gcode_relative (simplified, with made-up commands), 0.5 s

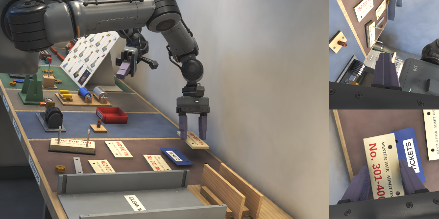R 570 -193 73, -2 -41 -91, -100 6 0, 55. L 413 97 187, -54 -77 -34, -20 -28 94, 0. Base. Camera -186 -1491 577, 43 86 -28, 90 -40 15

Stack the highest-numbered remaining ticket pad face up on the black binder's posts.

T1 G91 G1 X-0.4 Y-0.1 Z-0.3 A0.0 B0.0 C0.0 S45.0
M100 (base) -16.2 -0.6 0.0
